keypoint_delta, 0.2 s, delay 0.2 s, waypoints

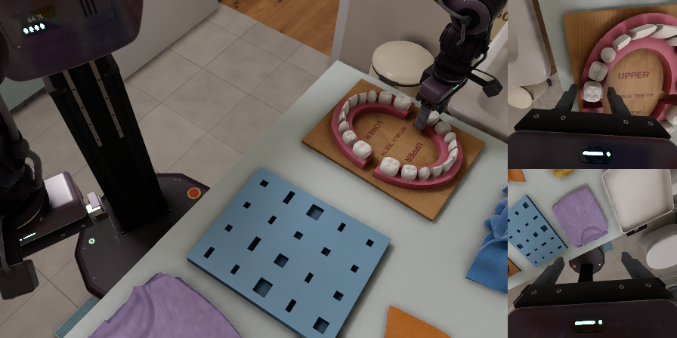R -225 499 218, 1 100 0, -87 1 -49, 110. L 379 786 685, 0 100 0, -75 0 -67, 58. Base. Camera 831, -1 82 57, 100 1 0

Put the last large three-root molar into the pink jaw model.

R500500500500500500500500501 L500499499500501502500501501 B500500500
